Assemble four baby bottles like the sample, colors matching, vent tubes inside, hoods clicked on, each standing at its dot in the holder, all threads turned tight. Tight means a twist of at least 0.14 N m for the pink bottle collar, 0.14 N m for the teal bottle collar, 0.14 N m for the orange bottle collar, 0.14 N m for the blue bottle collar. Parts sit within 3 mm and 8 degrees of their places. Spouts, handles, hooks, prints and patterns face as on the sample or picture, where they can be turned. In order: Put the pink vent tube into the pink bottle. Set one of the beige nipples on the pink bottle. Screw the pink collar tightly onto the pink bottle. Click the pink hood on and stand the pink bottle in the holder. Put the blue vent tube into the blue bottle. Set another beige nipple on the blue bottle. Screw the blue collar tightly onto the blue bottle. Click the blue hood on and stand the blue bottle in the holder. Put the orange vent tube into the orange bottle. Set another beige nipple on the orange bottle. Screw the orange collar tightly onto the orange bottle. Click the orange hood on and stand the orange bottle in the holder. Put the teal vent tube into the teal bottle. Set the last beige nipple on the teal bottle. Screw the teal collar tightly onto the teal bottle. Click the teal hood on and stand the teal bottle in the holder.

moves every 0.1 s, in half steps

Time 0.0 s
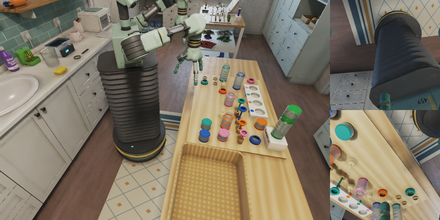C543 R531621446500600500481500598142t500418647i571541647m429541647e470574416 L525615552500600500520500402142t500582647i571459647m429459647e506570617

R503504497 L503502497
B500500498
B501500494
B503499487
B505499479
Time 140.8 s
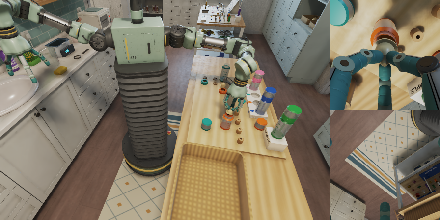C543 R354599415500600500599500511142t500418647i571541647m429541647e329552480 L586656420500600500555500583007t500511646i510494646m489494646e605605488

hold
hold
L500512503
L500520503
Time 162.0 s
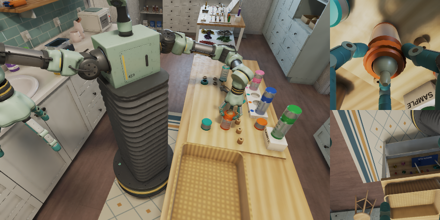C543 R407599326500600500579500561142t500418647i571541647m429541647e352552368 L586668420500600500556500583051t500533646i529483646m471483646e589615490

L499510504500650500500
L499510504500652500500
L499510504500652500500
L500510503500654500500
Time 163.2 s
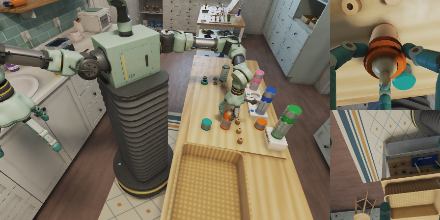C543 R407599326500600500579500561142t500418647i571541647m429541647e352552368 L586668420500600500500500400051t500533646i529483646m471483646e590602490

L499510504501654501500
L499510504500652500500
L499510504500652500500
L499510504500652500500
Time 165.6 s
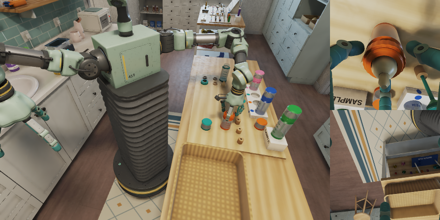C543 R407599326500600500579500561142t500418647i571541647m429541647e352552368 L586668420500600500447500585063t500540646i534480646m465480646e591592488

L499500501500410500500m497498500
L499500501500386500500
L499500501500368500500t500501500
L500502503500362500500
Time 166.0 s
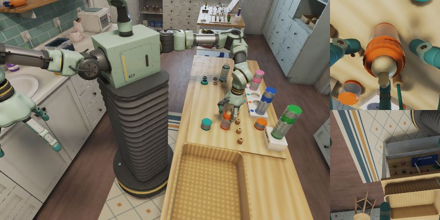C543 R407599326500600500579500561142t500418647i571541647m429541647e352552368 L586668420500600500409500540073t500544646i539478646m461478646e591595489

L501502501500360500500
L500502503500360500500e500512503
L501500501500360500500
L500500503500360500500
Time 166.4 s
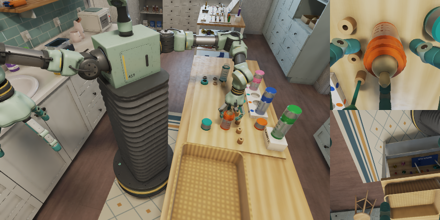C543 R407599326500600500579500561142t500418647i571541647m429541647e352552368 L586668420500600500407500463073t500545646i539478646m461478646e591597489

L499500501500360500500
L500502503500360500500
L500502503500360500500
L500502503500360500500
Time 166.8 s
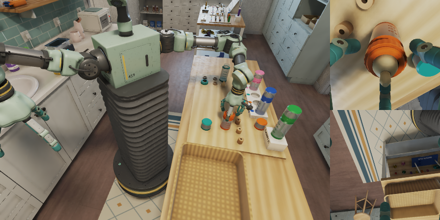C543 R407599326500600500579500561142t500418647i571541647m429541647e352552368 L586668420500600500461500408073t500545646i539478646m461478646e591600490

L499502501500360500500
L499502501500366500500
L499502501500404500500
L499502501500446500500
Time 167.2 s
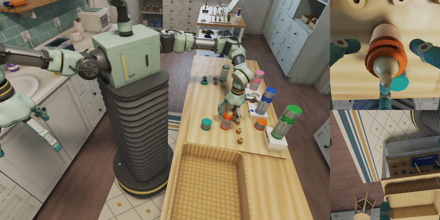C543 R407599326500600500579500561142t500418647i571541647m429541647e352552368 L586668420499600500533500406073t500545646i539478646m461478646e590604490

hold
hold
hold
hold
Lt500492500i493504500m507504500
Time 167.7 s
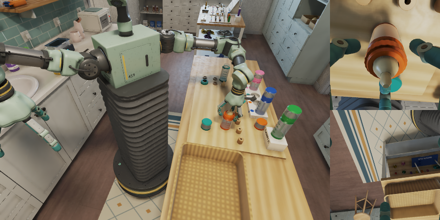C543 R407599326500600500579500561142t500418647i571541647m429541647e352552368 L586668420500600500541500409073t500545646i539478646m461478646e590604490

Lt500488500i490506500m510506500
Lt500488500i490506500m510506500
Lt500489500i490506500m510506500
Lt500494498i491505497m509505497
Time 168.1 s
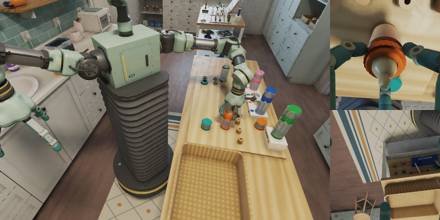C543 R407599326500600500579500561142t500418647i571541647m429541647e352552368 L586668420500600500541500409054t500534647i530483647m469483647e590604490

Lt500482493i477513490m524514489
Lt500471486i465520479m537521478
Lt500470485i464521478m537521477
L500504503t500471486m536521478
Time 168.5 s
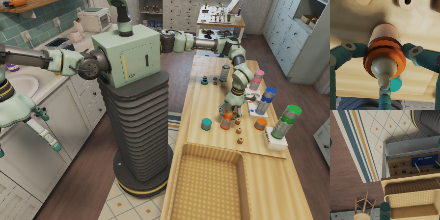C543 R407599326500600500579500561142t500418647i571541647m429541647e352552368 L586668420500600500541500409050t500532645i529483646m471483646e590604490

L500510503t500472487
L500516503499508499500
L499520501500520500500
L499520504500544500500
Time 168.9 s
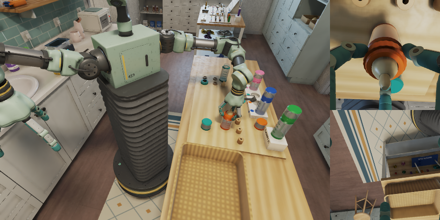C543 R407599326500600500579500561142t500418647i571541647m429541647e352551368 L586669420500600500535500406050t500533645i528483645m471484645e590604490

L499520504500572500500
L499520504500594500500i466521480m536519479
L500520503500608500500
L499518504500612500500
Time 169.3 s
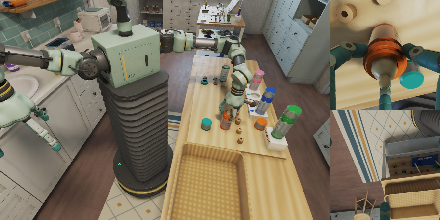C543 R407599326500600500579500561142t500418647i571541647m429541647e352552368 L586669420500600499493499400050t500533645i529483645m471484645e590603490

L499518504501614499500
L499518504501614499500
L499518504503612500500
L500518503501604501500
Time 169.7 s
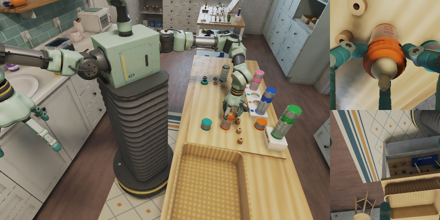C543 R407599326500600500579500561142t500418647i571541647m429541647e352552368 L586669420501600500436500423050t500533645i529483645m471484645e591600489

L500518503501590501500
L499518504500576500500
L499518504500568500500
L499518504500566500500
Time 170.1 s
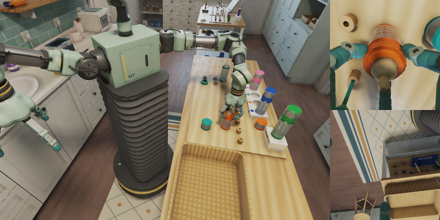C543 R407599326500600500579500561142t500418647i571541647m429541647e352551368 L586669420500600499407500464050t500533645i528482645m471484645e591598489

L500518506501566501500
L499518504501558501500
L499518504501546501500
L499518504501534501500
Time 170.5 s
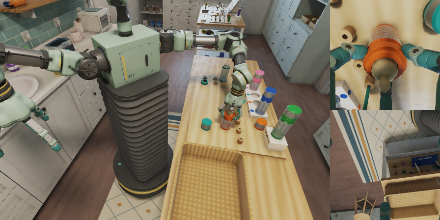C543 R407599326500600500579500561142t500418647i571541647m429541647e352551368 L586669420500600500400500494050t500533645i527481645m470485645e591597489

L501502501500488500500
hold
Li468523480m538518479
L500504503
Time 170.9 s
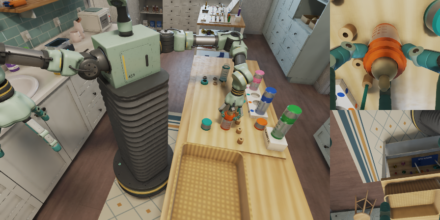C543 R407599326500600500579500561142t500418647i571541647m429541647e352552368 L586669420500600500401500487050t500533645i528483645m471483645e591597489

hold
Lt500485495i481512492m520511492
L500502503t500501500i499500500m500501500
Lt500502500i500499500m499500500
Lt500502500i501499500m498499500
L500494503t500503500i502498500m497498500
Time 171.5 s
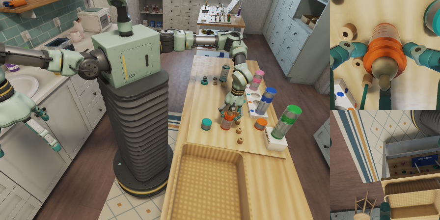C543 R407599326500600500579500561142t500418647i571541647m429541647e352551368 L586669420500600500401500486056t500536645i531482645m469482646e591597489

L499478501t500507500i506496500m494496500
L501458501500498500500t500508501i507496501m494496501
L504436501500492500500t500506501
L518428502500472500500i503499501
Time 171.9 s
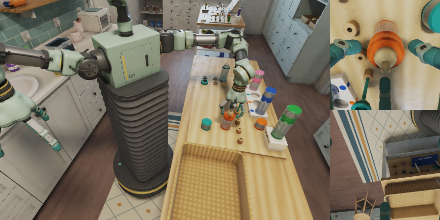C543 R407599326500600500579500561142t500418647i571541647m429541647e352552368 L587662420500600500401500484070t500544646i537478646m463479646e591594489

L534430500500440500500
L554452501500412500500
L568478501500396500500
L578506502501390501500
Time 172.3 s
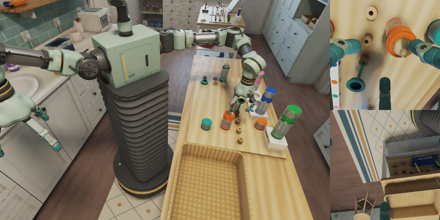C543 R407599326500600500579500561142t500418647i571541647m429541647e352552368 L596654420500600500420500441071t500544646i538478647m463478647e591591490

L579526501500390500500
L578538502500390500500m499500500
L578544502500390500500
L578544502500388500500
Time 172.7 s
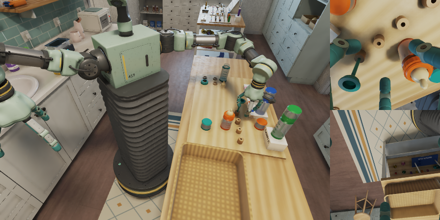C543 R407599326500600500579500561142t500418647i571541647m429541647e352552368 L609660420499600500470500405071t500544646i538478647m462478647e591595488

L576544501500388497500
L576544501500388497500
L575544502500390497500
L575544502500390500500
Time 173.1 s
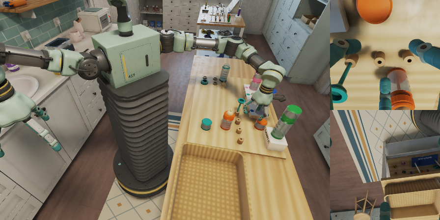C543 R407599326500600500579500561142t500418647i571541647m429541647e352552368 L620666420500600500525500403072t500544646i538478647m462479647e591600483

L575544502500390500500
L574544501499394499500
L568542501500400497500
L552532502500422497500
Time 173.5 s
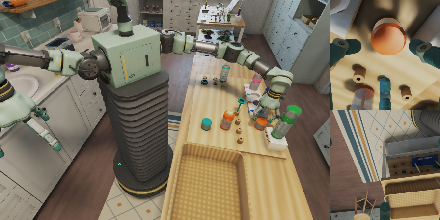C543 R407599326500600500579500561142t500418647i571541647m429541647e352552368 L633674420499600500580500440072t500544646i538478647m462479647e590605475

hold
L511508503500480500500
hold
hold
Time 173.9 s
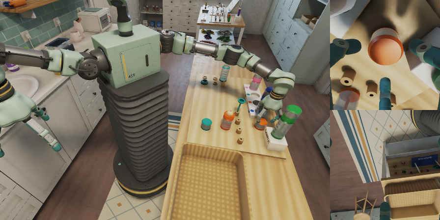C543 R407599326500600500579500561142t500418647i571541647m429541647e352552368 L636675420499600500588501452072t500544646i538478647m462479647e589607471

hold
L500522500m501500500
L499540499t500493499i491505498m509505498
L497554500t500498500i498501500m502501500
L499550501t500490498i487507497m513507497
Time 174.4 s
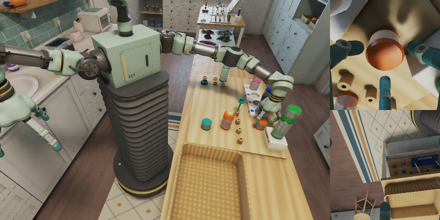C543 R407599326500600500579500561142t500418647i571541647m429541647e352552368 L636680420499600500588501452062t500540646i533481646m467481646e588610469

L499536501t500502501i503498501m497498501
L499520501
Li507496501m493496501
hold
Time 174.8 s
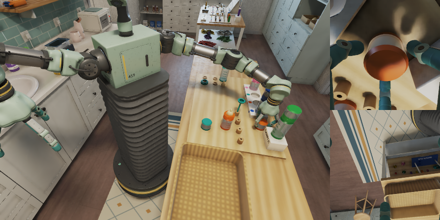C543 R407599326500600500579500561142t500418647i571541647m429541647e352552368 L636684420499600500588501452066t500541647i535479646m465480646e587612468

Li501500500
L500500503
Lt500491499i493504500m507504500
Lt500488499i490506500m510506500
Lt500488500i490506500m510506500
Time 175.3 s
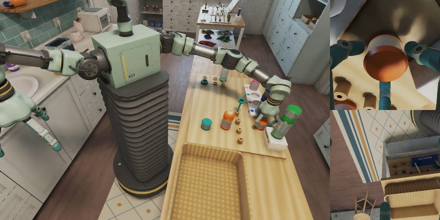C543 R407599326500600500579500561142t500418647i571541647m429541647e352552368 L636684420500600500588501452057t500535646i532481646m468481646e587612468

Lt500499500i498501500m501501500
Lt500494498i492505497m508505497
Lt500488495i484509493m516509493
Lt500484494i480512492m521512492
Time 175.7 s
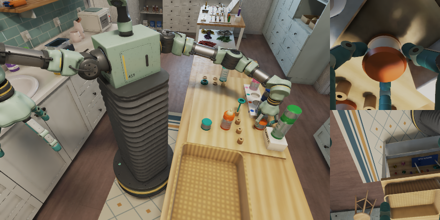C543 R407599326500600500579500561142t500418647i571541647m429541647e352552368 L636684420500600500588500452052t500533646i530483646m470483646e587612468

hold
L499484501m519511493
L499454501
L491416503
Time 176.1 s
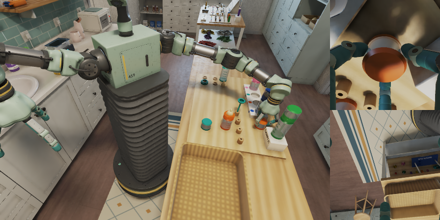C543 R407599326500600500579500561142t500418647i571541647m429541647e352552368 L636682420500600500588501452050t500532646i529484646m471483646e588611469

L480388503
L458376502500486500500
L435382502500460500500
L408398503500430500500
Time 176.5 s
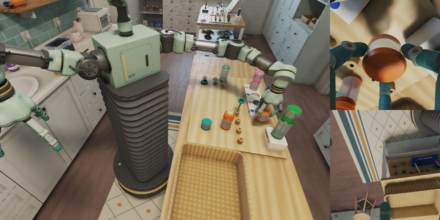C543 R407599326500600500579500561142t500418647i571541647m429541647e352552368 L631663420500600500591500458050t500532646i529484646m471483646e590601477

L388418503500410500500
L373434504500398500500
L364446504501394501500
L360454503500392503500
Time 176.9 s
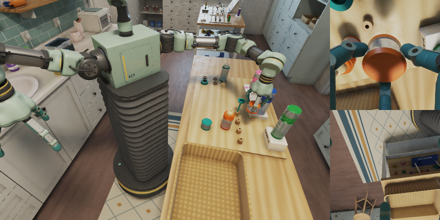C543 R407599326500600500579500561142t500418647i571541647m429541647e352552368 L615652420501600500600499503050t500532646i529484646m471483646e591597487

L360460503500392503500
L373476502499408501500
L395496502499432501500
L428510504500460503500
